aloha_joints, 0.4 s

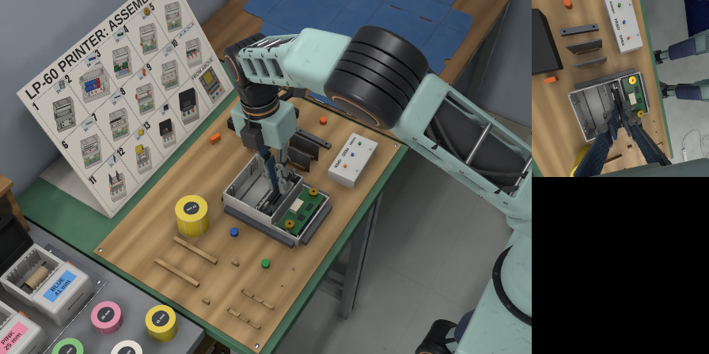R joints -23 50 -39 93 32 61 63, 507 -35 82, -21 0 -98, -98 1 21, 11. Torso joints 399. Base. Camera 120 628 1093, 32 -52 -79, -85 -53 0
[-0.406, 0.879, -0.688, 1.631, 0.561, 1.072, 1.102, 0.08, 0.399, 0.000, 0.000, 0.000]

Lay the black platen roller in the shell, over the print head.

[-0.404, 0.887, -0.682, 1.635, 0.567, 1.057, 1.099, 0.00, 0.399, 0.000, 0.000, 0.000]
